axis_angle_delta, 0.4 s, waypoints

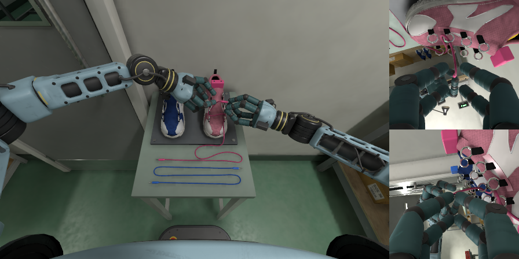R 502 -117 974, 41 91 -1, -12 4 -99, 0, tips 19 -7 131, 19 9 131, -19 6 131, -19 -7 131. L 520 -44 988, 15 -78 -61, 96 -5 29, 14, tips 19 15 131, 19 -15 131, -19 -16 131, -19 15 131. Base. Head 0 55. Camera 141 -1 1371, 56 0 -83, 0 -100 0

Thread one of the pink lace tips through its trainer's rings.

right position: 0.3 1.1 -0.2; rotation: 0.63 -0.75 0.22 16.8; thumb: 0.0 0.4 -0.2; index: 0.0 -0.6 -0.3; middle: 0.0 -0.5 -0.2; ring: 0.0 0.5 -0.2
left position: -0.2 -2.7 2.0; rotation: -0.88 0.21 -0.42 6.7; gripper: 1.4; thumb: 0.0 -0.1 0.0; index: 0.0 0.1 0.0; middle: 0.0 -0.1 0.0; ring: 0.0 0.1 0.0
base: 0.0 0.0 0.0
